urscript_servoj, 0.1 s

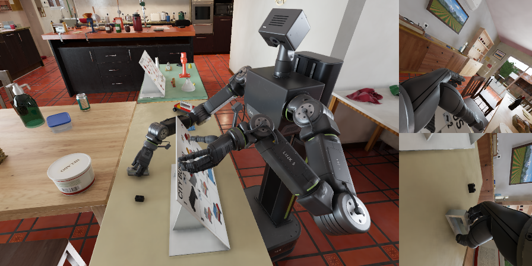R joints 44 17 -41 77 39 -53 -49, 665 -79 782, 55 -19 -81, 33 94 0, 22, tips 12 22 104, 20 58 105, 5 56 105, -8 34 55, -18 33 50. L joints 35 58 -20 142 18 -80 137, 515 234 1095, 81 -55 -23, -56 -83 1, 81, tips 13 10 103, 18 -89 104, 3 -89 105, -11 -90 102, -24 -88 86. Torso joints 635. Base. Camera 627 644 1425, -28 -79 -55, -94 34 -1
servoj([0.7608, 0.3034, -0.7090, 1.3390, 0.6729, -0.9208, -0.8630]) # right
rq_move(185) # right
set_thumb([0.012, 0.022, 0.104]) # right
set_index([0.020, 0.058, 0.105]) # right
set_middle([0.005, 0.056, 0.105]) # right
set_ring([-0.008, 0.034, 0.055]) # right
set_little([-0.018, 0.033, 0.050]) # right
servoj([0.6113, 1.0158, -0.3404, 2.4822, 0.3183, -1.3886, 2.3832]) # left
rq_move(0) # left
set_thumb([0.013, 0.010, 0.103]) # left
set_index([0.018, -0.089, 0.104]) # left
set_middle([0.003, -0.089, 0.105]) # left
set_ring([-0.011, -0.090, 0.102]) # left
set_little([-0.024, -0.088, 0.086]) # left
set_torso([0.635])
set_base([0.000, 0.000, 0.0000])

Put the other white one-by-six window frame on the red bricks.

rq_move(207) # right
set_thumb([0.012, 0.026, 0.104]) # right
set_index([0.020, 0.054, 0.105]) # right
set_middle([0.005, 0.051, 0.105]) # right
set_ring([-0.009, 0.034, 0.055]) # right
set_base([0.000, 0.000, 0.0004])
